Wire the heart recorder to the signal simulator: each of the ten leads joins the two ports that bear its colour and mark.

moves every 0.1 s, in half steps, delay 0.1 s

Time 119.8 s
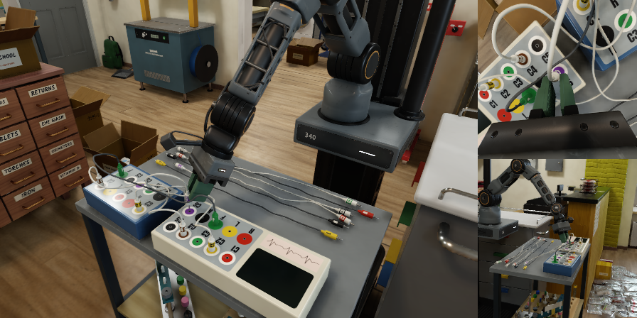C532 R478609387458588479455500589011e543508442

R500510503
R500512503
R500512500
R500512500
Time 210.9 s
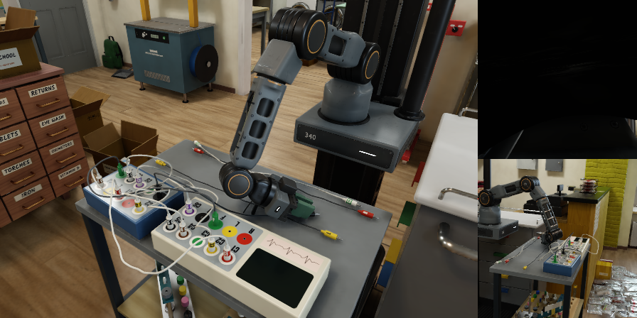C532 R544627398588547503496500600011e533533430

R500462500500500503500
R500426500500498510500
R503404500499494520500
R504398499498490528500
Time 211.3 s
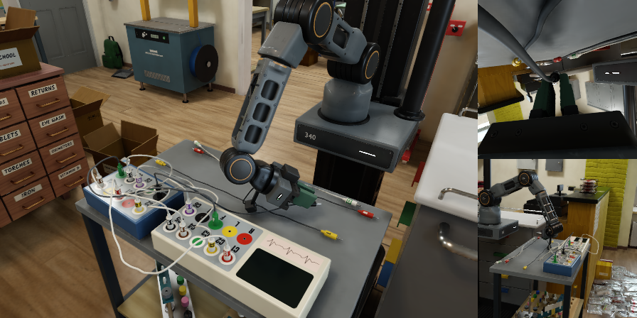C532 R544616398585552504495500600011e535525432

R500398497497490534500
R492400496498488536500
R481404494496488537500
R469410490495488535500
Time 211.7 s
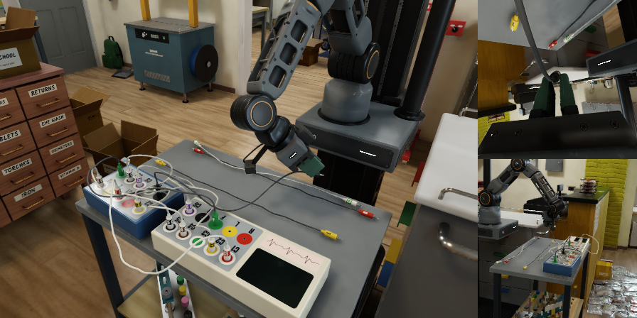C532 R544594397569572509487500599011e548505441

R455422488495488535500
R443434484494490536500
R431450482494490536500
R424464482491488536500
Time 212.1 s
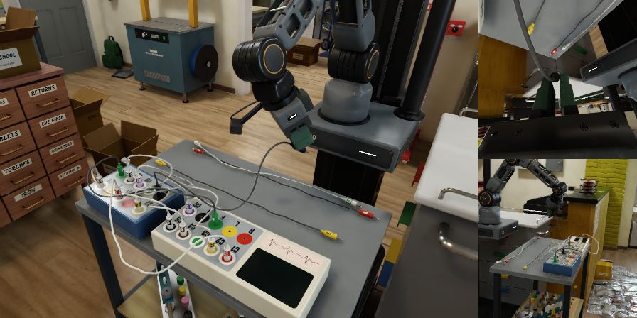C532 R533578394546588510479500598011e556496449

R420480480491488536500
R419490481491488536500
R417496482489488537500
R417502482488490535500
